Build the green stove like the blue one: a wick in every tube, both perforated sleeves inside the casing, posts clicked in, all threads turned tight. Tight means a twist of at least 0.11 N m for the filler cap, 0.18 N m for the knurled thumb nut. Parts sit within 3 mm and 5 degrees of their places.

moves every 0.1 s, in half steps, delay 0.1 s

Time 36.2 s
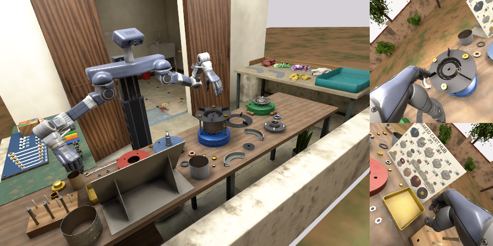C527 R356649441501600501587500450009t515530625i515564626m506544574r490541566l479539560e311619521 L536617587500600500453500588096t515512623i521394624m504394625r487393622l472396602e511620663

R409538453498492501500
R412538456498492501500e516478469
R425530463499492502500
R443522472
R469512485
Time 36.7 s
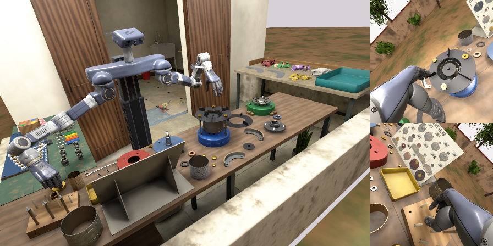C527 R335658430500600501590500456009t515530625i515564626m506544574r490541566l479539560e316614513 L536617587500600500453500588096t515512623i521394624m504394625r487393622l472396602e511620663

R488504497
hold
hold
R499498502500498500500
hold
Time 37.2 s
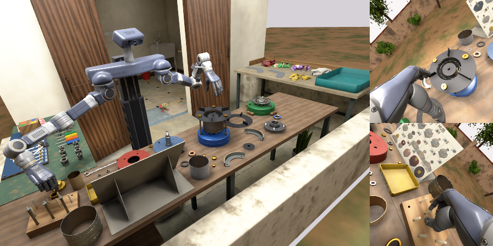C527 R334659429500600500590500456009t515530625i515564626m506544574r490541566l479539560e317613512 L536617587500600500453500588096t515512623i521394624m504394625r487393622l472396602e511620663

R499498502
hold
hold
R501498502
R503500505
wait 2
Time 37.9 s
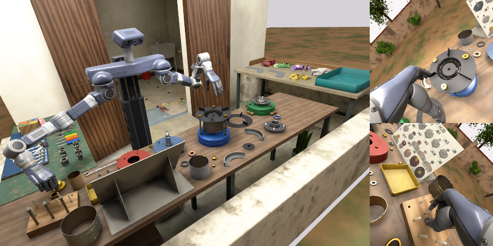C527 R334659429500600500590500457009t515530625i515564626m506544574r490541566l479539560e317614513 L536617587500600500453500588096t515512623i521394624m504394625r487393622l472396602e511620663

R499498502
hold
R498502508
R493512519
R490524522
R492528514
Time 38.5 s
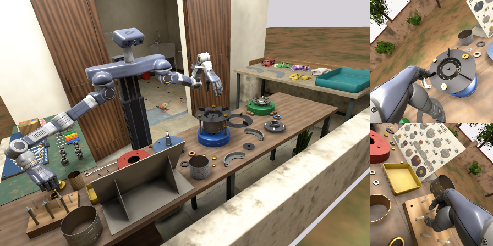C527 R333662432500600500590500457009t515530625i515564626m506544574r490541566l479539560e315616515 L536617587500600500453500588096t515512623i521394624m504394625r487393622l472396602e511620663

R496530507
R499530504
R501522502
R499510502
hold
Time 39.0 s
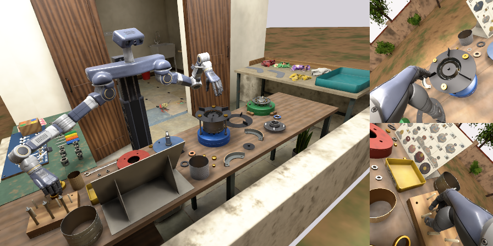C527 R333668433500600500590500457009t515530625i515564626m506544574r490541566l479539560e316619516 L536617587500600500453500588096t515512623i521394624m504394625r487393622l472396602e511620663

hold
hold
Rt500506500i500495500
hold
Rt500506500i500494500
Rt500505500i501494500
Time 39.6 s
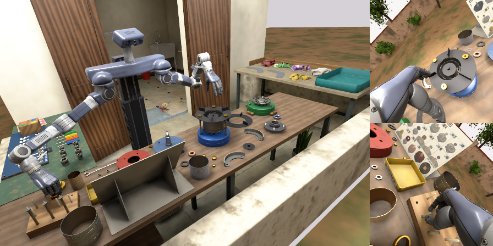C527 R333668433500600500590500457001t515535625i516559626m506544574r490541566l479539560e316619516 L536617587500600500453500588096t515512623i521394624m504394625r487393622l472396602e511620663

Rt500505500i501494500
Rt500505500i501494500
Rt500504498i500496498
Rt501506497i501493497m500500497r500500497l500500497
Ri501494497
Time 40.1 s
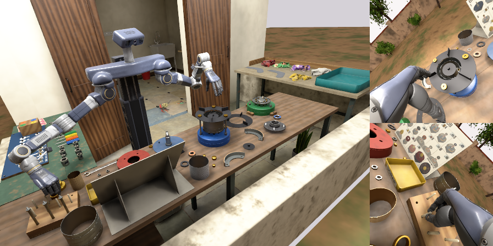C527 R333668433500600500590500457000t515538624i516555626m506544573r490541565l479539559e316619516 L536617587500600500453500588096t515512623i521394624m504394625r487393622l472396602e511620663

Rt501509498i501492498m500500497r500500497
Rm500500497r500500497l501500498
hold
Rt501508498m500500497r500501497l500501498
R499486502
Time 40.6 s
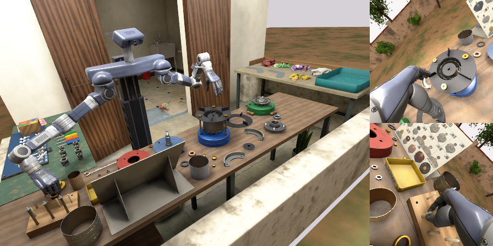C527 R333668433500600500590500457000t515538625i516556626m506544569r491541560l479540555e316619516 L536617587500600500453500588096t515512623i521394624m504394625r487393622l472396602e511620663

R499462502
R499444502e487474501
R501438502e487470501
R501434502
R499432502
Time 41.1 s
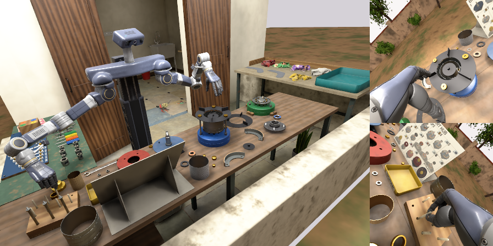C527 R333655433500600500590500457000t515538625i516556626m506544567r491541559l479540554e313613516 L536617587500600500453500588096t515512623i521394624m504394625r487393622l472396602e511620663

R499438502
R499446502
R499462502
R499482502
hold
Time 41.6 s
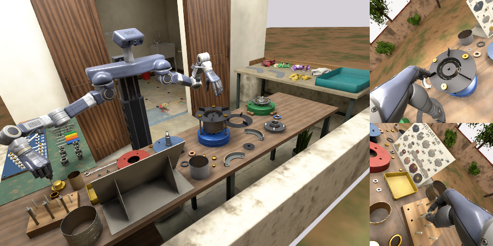C527 R332643433500600500590500457000t515538625i516556626m506544567r491541559l479540554e313608515 L536617587500600500453500588096t515512623i521394624m504394625r487393622l472396602e511621663

hold
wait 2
B500501500
B499505500
B498511500
B497517500
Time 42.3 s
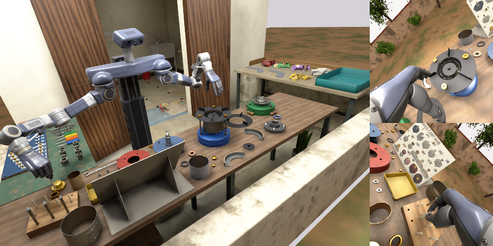C527 R334644434500600501590500457000t515538625i516556626m506544567r491541559l479540554e314608516 L537617588500600500453500588096t515512623i521394624m504394625r487393622l472396602e513621665

B496522500
B495527500
B494532500
B493537500
B492542500
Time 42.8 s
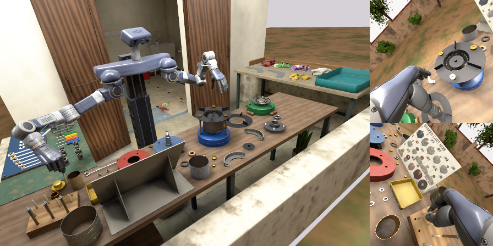C527 R345643445500600501590500457000t515538625i516556626m506544567r491541559l479540554e326608527 L549617599500600500453500588096t515512623i521394624m504394625r487393622l472396602e524621675

B491546500
B490550500
B489555500
B489558501
B488561501
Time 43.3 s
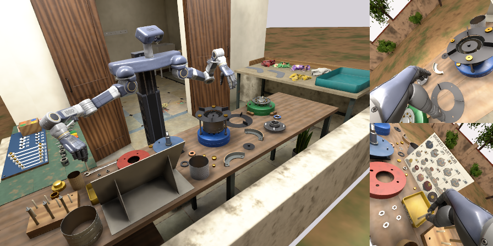C527 R366643465500600500590500457000t515538625i516556626m506544567r491541559l479540554e347608547 L569617620500600500453500588096t515512623i521394624m504394625r487393622l472396602e545621696

B488564500
B487567500
R501496504 B487569500
B487570500
B487571500
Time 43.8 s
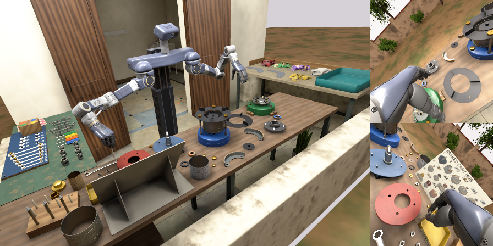C527 R393643491500600500590500457000t515538625i516556626m506544567r491541559l479540554e374608573 L596617645500600500453500588096t515512623i521394624m504394625r487393622l472396602e572621721

B486572500
B486573500
B486572500
B486572501
B486571501
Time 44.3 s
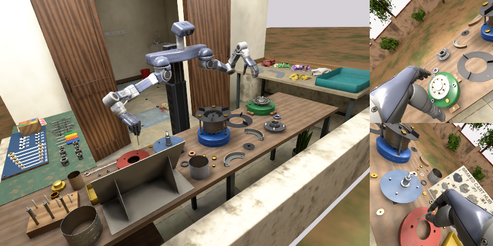C527 R423643519500600500590500457000t515538625i516556626m506544567r491541559l479540554e403608601 L626617673500600500453500588096t515512623i521394624m504394625r487393622l472396602e601621749

B487570500
B487568500
B488566500
B488563500
B489560500
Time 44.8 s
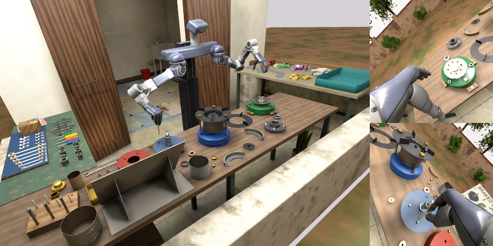C527 R450643545500600500590500457000t515538625i516556626m506544567r491541559l479540554e430608626 L653617699500600500453500588096t515512623i521394624m504394625r487393622l472396602e628621775

B489557500
B490553500
B490549500
B491545500
B492540500
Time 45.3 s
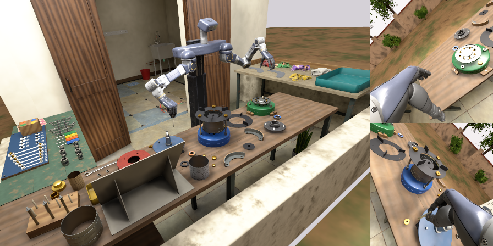C527 R471643565500600500590500457000t515538625i516556626m506544567r491541559l479540554e451608646 L674617720500600500453500588096t515512623i521394624m504394625r487393622l472396602e649621795

B494535500
B495530500
B495526500
B496520500
B497515500
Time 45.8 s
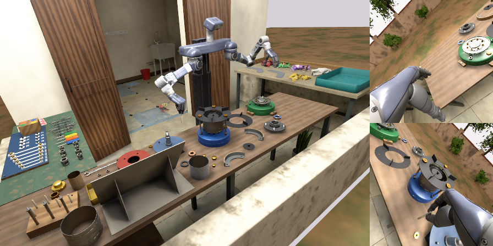C527 R483643576500600500590500457000t515538625i516556626m506544567r491541559l479540554e462608657 L685617731500600500453500588096t515512623i521394624m504394625r487393622l472396602e660621806

B498509500
hold
Rt502508497m500500499l500500499
hold
hold
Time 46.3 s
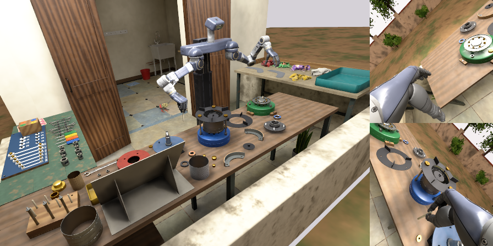C527 R484643577500600500590500457000t515539625i516556626m506544567r491541559l478540554e464608659 L687617732500600500453500588096t515512623i521394624m504394625r487393622l472396602e662621808

hold
hold
R527492515500506500500
R553486527500512500500
R573482536498518499500
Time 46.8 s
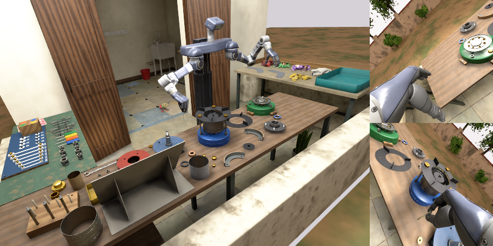C527 R489642580500600500588500453000t515539624i516556626m506544567r491541559l478540554e462611662 L687617732500600500453500588096t515512623i521394624m504394625r487393622l472396602e662621808

R588478542498520499500e483526533
R596478544498520499500e487516526
R596478544501520498500e492508514
R595478546501522498500
R595478546499522498500
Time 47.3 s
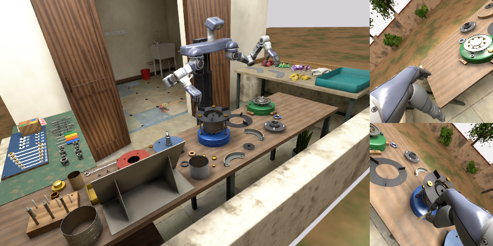C527 R514636591500600499578500437000t515539624i516556626m506544567r491541559l478540554e459615668 L687617732500600500453500588096t515512623i521394624m504394625r487393622l472396602e662621808

R596480544499522498500
R596482544501520498500e512486478
R596484544500520500500
R596488544500522500500
R595492546499522498500
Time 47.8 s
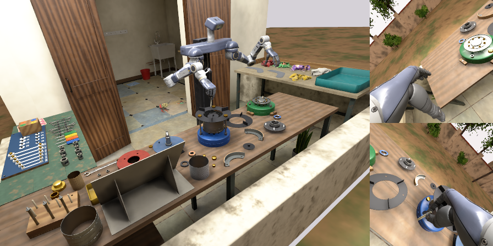C527 R541632603500600498564499423000t515539624i516556626m506544567r491541559l478540554e463612661 L687617732500600500453500588096t515512623i521394624m504394625r487393622l472396602e662620808

R595496546499522498500e543478449
R596498544501522498500e555472442
R596498544501522498500e570474438
R596498544498522499500e583474437
R595500546498522499500e595476440
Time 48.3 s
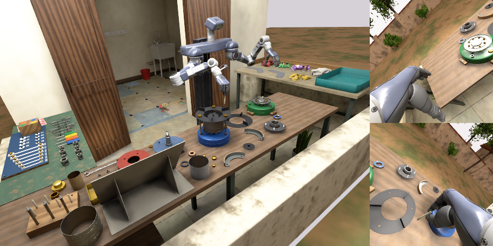C527 R567631614500600497547497412000t515539624i516556626m506544567r491541559l478540554e480606646 L687617732500600500453500588096t515512623i521394624m504394625r487393622l472396602e662621808

R595498546499522498500e611474447
R594498544500522500500t501507498i502491497
R594500544500522500500
R596502544498522499500
R595502546499522498500e629482491
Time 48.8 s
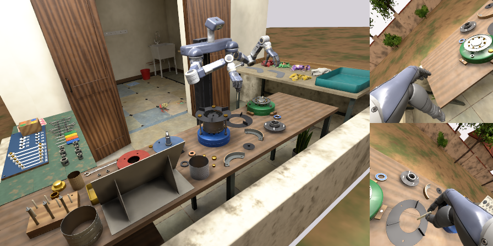C527 R594632626500600496528496404000t515538625i517555626m506544567r491541559l478540554e512601635 L687617732500600500453500588096t515512623i521394624m504394625r487393622l472396602e662621808

R595502546499520498500e626482502
R593504546498520499500e624486515
R593508546500520500500e625480527
R594508544500520500500e615468535
R594508544499522498500e612478546
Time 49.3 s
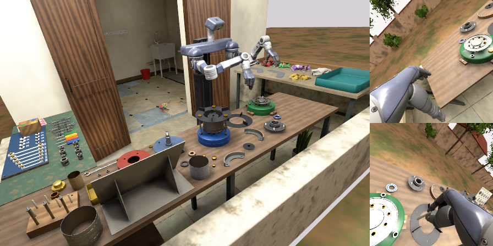C527 R620634638499600495508496400000t515538625i517555626m506544567r491541559l478540554e545595640 L687617732500600500453500588096t515512623i521394624m504394625r487393622l472396602e662621808

R594508544499522498500e611494558
R593510546498520499500e606498570
R591510545498520499500e604500584
R588508542499520498500e596498592
R574508534499516498500e578498589
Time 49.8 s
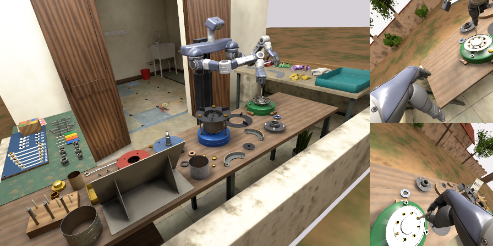C527 R646636650498600495488494401000t515538625i517555626m506544567r491541559l478540554e574593660 L687617732500600500453500588096t515512623i521394624m504394625r487393622l472396602e662620808

R553506525499512498500e557498575
R527502514e531496548
R507500504501502498500
hold
hold
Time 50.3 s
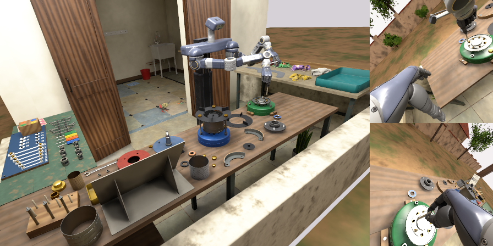C527 R654637654498600495482494402000t515538625i517555626m506544567r491541559l478540554e582593671 L687617732500600500453500588096t515512623i521394624m504394625r487393622l472396602e662620808

hold
hold
hold
hold
R492498498
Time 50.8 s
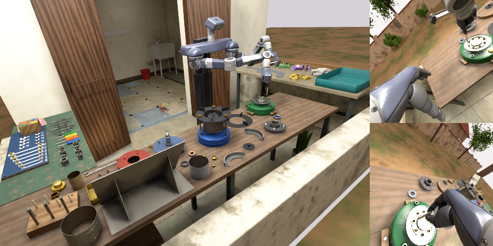C527 R654637654499600494482494402000t515538625i517555626m506544567r491541559l478540554e582593671 L687617732500600500453500588096t515512623i521394624m504394625r487393622l472396602e662620808

hold
hold
hold
R494516500
R492532498
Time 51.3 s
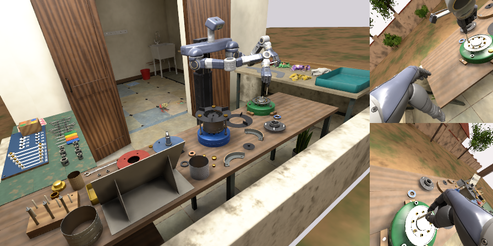C527 R653639653499600494482494402000t515538625i517555626m506544567r491541559l478540554e581593670 L687617732500600500453500588096t515512623i521394624m504394625r487393622l472396602e662620808

R492536498
R494530500
R496526501
R496520501
R496512501
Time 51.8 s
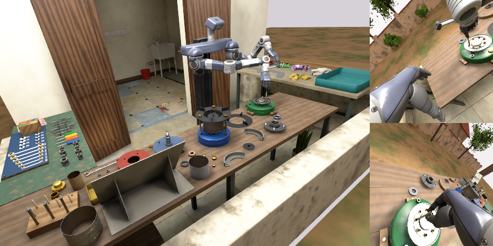C527 R653646653499600494482494402000t515538625i517555626m506544567r491541559l478540554e580598669 L687617732500600500453500588096t515512623i521394624m504394625r487393622l472396602e662620808

hold
R496508499
hold
hold
hold
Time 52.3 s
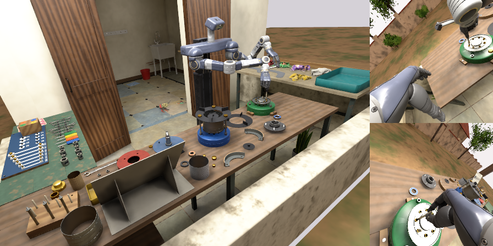C527 R653647653499600494482494402000t515538625i517555626m506544567r491541559l478540554e580598669 L687617732500600500453500588096t515512623i521394624m504394625r487393622l472396602e662620808

R496494501
R495482503
R495470503
R495464503t502508498
R492464506
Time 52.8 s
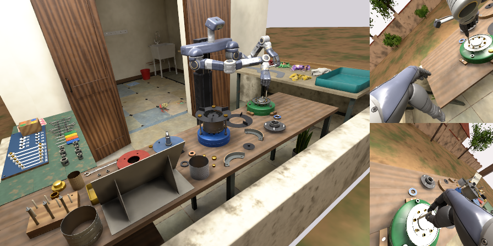C527 R653641653499600495482494402000t515538625i517555626m506544567r491541559l478540554e580596669 L687617732500600500453500588096t515512623i521394624m504394625r487393622l472396602e662620808

R490470506
R493480504
hold
R498498501
R498498501
hold
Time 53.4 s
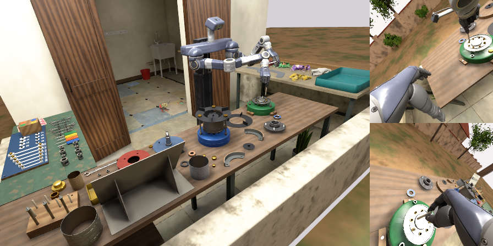C527 R652637654499600495482494402000t516538625i517555626m506544567r491541559l478540554e580594668 L687617732500600500453500588096t515512623i521394624m504394625r487393622l472396602e662620808

R496498501
R496502501
R499516498e505500503
R503532497
R503534497
R501530498
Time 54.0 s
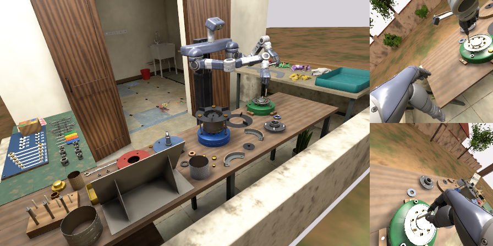C527 R652642653499600495482494402000t516538625i517555626m506544567r491541559l478540554e580596669 L687617732500600500453500588096t515512623i521394624m504394625r487393622l472396602e662621808

R498524499
R496522501
R496514501
hold
hold
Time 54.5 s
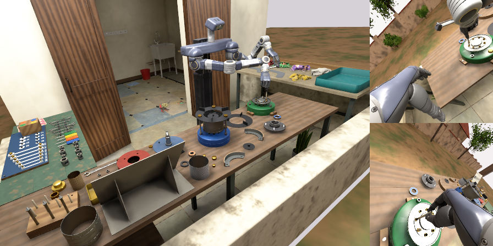C527 R653647653499600494483494402000t516538625i517555626m506544567r491541559l478540554e580598669 L687617732500600500453500588096t515512623i521394624m504394625r487393622l472396602e662621808

hold
hold
hold
hold
R496494501
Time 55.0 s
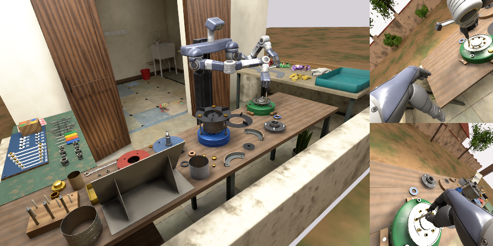C527 R653647653499600494482494402000t516538625i517555626m506544567r491541559l478540554e580598669 L687617732500600500453500588096t515512623i521394624m504394625r487393622l472396602e662621808

R496482501
R495470503
R495464505
R492464506
R490468506
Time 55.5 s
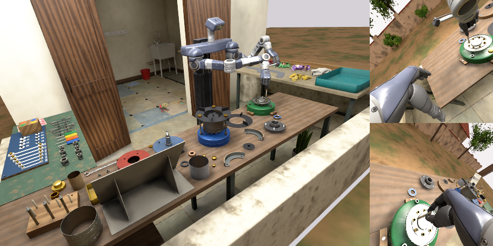C527 R652640654499600494482494402000t516538625i517555626m506544567r491541559l478540554e580595669 L687617732500600500453500588096t515512623i521394624m504394625r487393622l472396602e662621808

R493480504
hold
R498498501
hold
hold
R501516498
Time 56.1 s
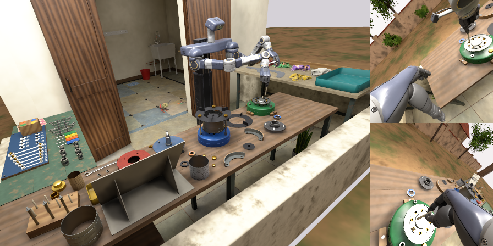C527 R652637654499600495482494402000t516538625i517555626m506544567r491541559l478540554e580594668 L687617732500600500453500588096t515512623i521394624m504394625r487393622l472396602e662621808

R503532497
R503536497
R502530499
R500526500e506506508
R498522501
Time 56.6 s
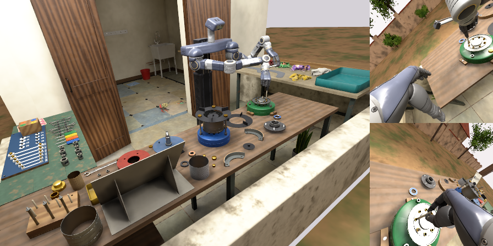C527 R653646653498600494482494402000t516538625i517555626m506544567r491541559l478540554e581597670 L687617732500600500453500588096t515512623i521394624m504394625r487393622l472396602e662620808

R496512501
hold
R496500501
hold
hold
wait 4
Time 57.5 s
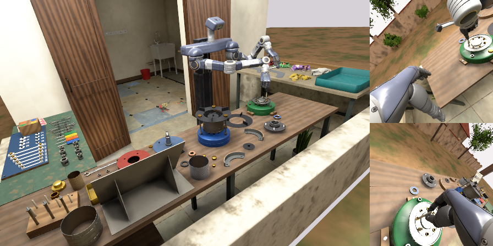C527 R653648654499600495482494402000t516538625i517555626m506544567r491541559l478540554e581598670 L687617732500600500453500588096t515512623i521394624m504394625r487393622l472396602e662620808

R498516499
R498536499
R498548501
R498548501
R498546501
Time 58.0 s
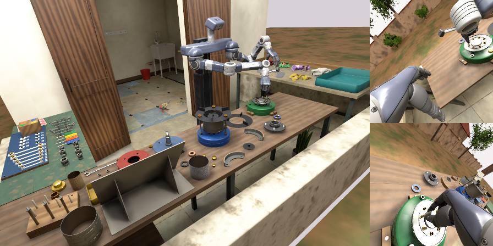C527 R653657654499600495483494402000t516538625i517555626m506544567r491541559l478540554e581603671 L687617732500600500453500588096t515512623i521394624m504394625r487393622l472396602e662620808

R498540501
R496524499
R496508499
hold
hold
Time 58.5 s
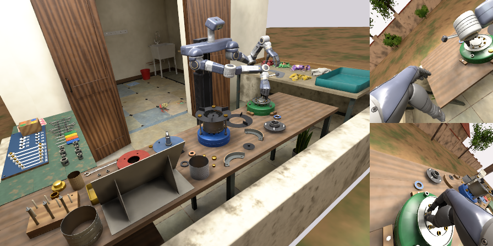C527 R653663653499600495482494402000t516538625i517555626m506544567r491541559l478540554e581606672 L687617732500600500453500588096t515512623i521394624m504394625r487393622l472396602e662620808

Rt501504499i500496499
Rt500499500i500499500
Rt500498500i500501500
Rt500497500i500503500
Rt500497500i500504500
Rt500494499i499507499m500500502r500500502l500500501
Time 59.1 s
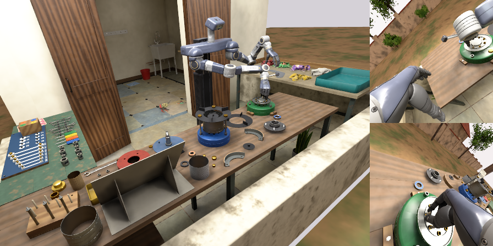C527 R653663653499600495482494402001t516535625i517557626m506544566r491541559l478540554e581606672 L687617732500600500453500588096t515512623i521394624m504394625r487393622l472396602e662620808

Rt500494499i499507499m500500505l500500503
Rt500496500m500500505
Ri499502500m500499504r499500502
Rm500500502l500500502
Rm500500502r500500502
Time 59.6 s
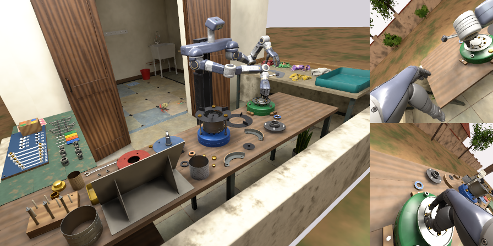C527 R653663653499600495482494402011t516528625i515564625m506543573r490541562l478540557e581606672 L687617732500600500453500588096t515512623i521394624m504394625r487393622l472396602e662620808

Rr500500502
Rr500500502
Rl501499501
Rr500499501
R496490501r500499501
R496474501r500499501l500499501
R492452498500498500500
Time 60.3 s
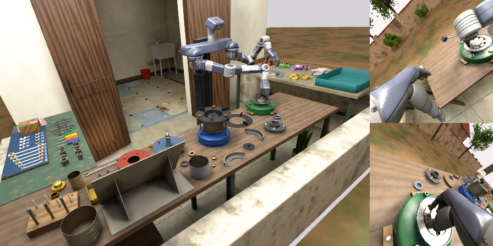C527 R653661654499600494483494402011t516529625i515564625m506543574r490540565l479539559e581605671 L687617732500600500453500588096t515512623i521394624m504394625r487393622l472396602e662620808

R483434493500494500500e491468473
R474418489500490500500e474456456
R464410486502484501500
R452418479502482501500
R435438470502480501500
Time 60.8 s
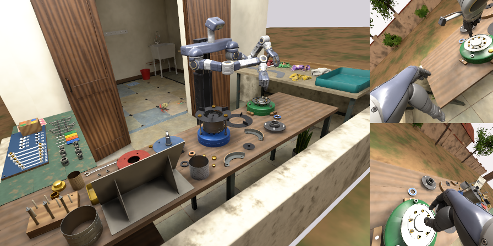C527 R646640650499600495494495400011t516529625i515564625m506543574r490540566l478539560e572595659 L687617732500600500453500588096t515512623i521394624m504394625r487393622l472396602e662620808

R422452465502480501500
R419456464502480501500e416484434
R429458471502482501500e428478452
R447460480502486501500
R468470487502492501500
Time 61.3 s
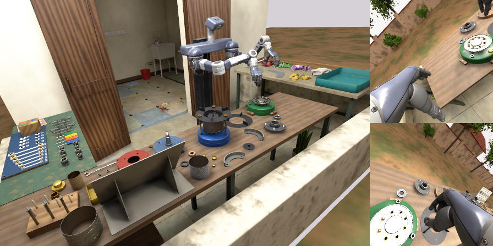C527 R628628641500600496511496401011t516529625i515564625m506543574r490540566l478539560e552591643 L687617732500600500453500588096t515512623i521394624m504394625r487393622l472396602e662621808

R485484494
hold
hold
hold
hold
B500499500
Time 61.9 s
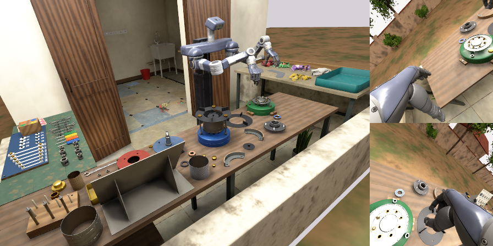C527 R626626641500600497512497401011t516529625i515564625m506543574r490540566l478539560e550590642 L687617732500600500453500588096t515512623i521394624m504394625r487393622l472396602e662620808

B501495500
B502489500
B504483500
B505478501
R494500498500498500500 B506472501
